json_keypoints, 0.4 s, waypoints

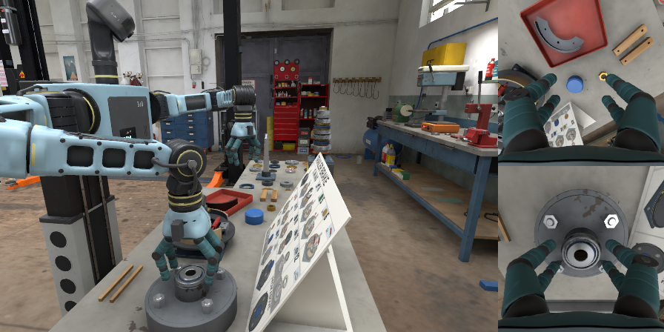R 401 -318 932, 0 0 -100, 100 0 0, 69, tips 19 -43 131, 19 42 131, -19 42 131, -19 -42 131. L 424 173 1040, 0 0 -100, 71 71 0, 68, tips 19 42 131, 19 -42 131, -19 -41 131, -19 42 131. Base. Camera 584 -749 1258, -15 96 -25, 99 15 -1
{"right": {"points": [401.3, -318.0, 1052.2, 356.5, -317.7, 932.3, 445.2, -318.0, 932.0], "thumb": [18.9, -42.6, 131.5], "index": [18.6, 42.2, 130.9], "middle": [-18.6, 42.5, 131.3], "ring": [-18.6, -42.2, 131.3]}, "left": {"points": [424.5, 173.0, 1160.2, 455.1, 204.1, 1040.1, 393.2, 141.8, 1040.3], "thumb": [18.5, 42.2, 131.2], "index": [18.6, -41.8, 131.0], "middle": [-18.6, -41.1, 131.4], "ring": [-18.6, 41.7, 131.1]}, "base": [0.0, 0.0, 0.000]}

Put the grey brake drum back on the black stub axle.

{"right": {"points": [400.7, -318.1, 1031.6, 363.7, -317.5, 911.6, 437.4, -318.5, 911.5], "thumb": [18.9, -35.6, 131.5], "index": [18.6, 33.0, 130.9], "middle": [-18.6, 34.7, 131.3], "ring": [-18.6, -33.7, 131.3]}, "left": {"points": [424.4, 173.4, 1160.6, 455.0, 204.8, 1040.4, 392.8, 141.9, 1040.7], "thumb": [18.5, 43.0, 131.0], "index": [18.6, -41.4, 131.3], "middle": [-18.6, -41.4, 131.4], "ring": [-18.6, 42.1, 130.9]}, "base": [0.4, 1.0, 0.000]}
